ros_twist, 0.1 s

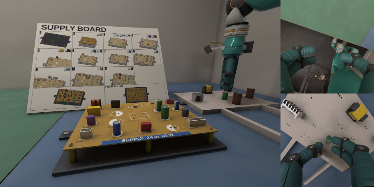R 539 -382 66, 0 0 -100, 71 -70 0, 17, tips 0 -18 146, 12 17 147, -12 16 147. L 272 326 202, 0 1 -100, 28 -96 -1, 43, tips 0 31 130, 12 -29 130, -12 -29 131. Base. Head -11 15. Camera 186 -18 149, 95 -19 -26, -19 -98 0

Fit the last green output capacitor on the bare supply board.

right_twist: {linear: {x: -0.003, y: -0.006, z: -0.002}, angular: {x: 0.01, y: -0.03, z: -0.04}}
right_gripper: {position: 0.017}
right_thumb: {thumb_x: 0.000, thumb_y: 0.000, thumb_z: 0.000}
right_index: {index_x: 0.000, index_y: 0.000, index_z: 0.000}
right_middle: {middle_x: 0.000, middle_y: 0.000, middle_z: 0.000}
left_twist: {linear: {x: 0.000, y: 0.000, z: 0.000}, angular: {x: 0.00, y: 0.00, z: 0.00}}
left_gripper: {position: 0.043}
left_thumb: {thumb_x: 0.000, thumb_y: 0.000, thumb_z: 0.000}
left_index: {index_x: 0.000, index_y: 0.000, index_z: 0.000}
left_middle: {middle_x: 0.000, middle_y: 0.000, middle_z: 0.000}
cmd_vel: {linear: {x: 0.000, y: 0.000}, angular: {z: 0.00}}
head: {pan: 0.00, tilt: 0.00}
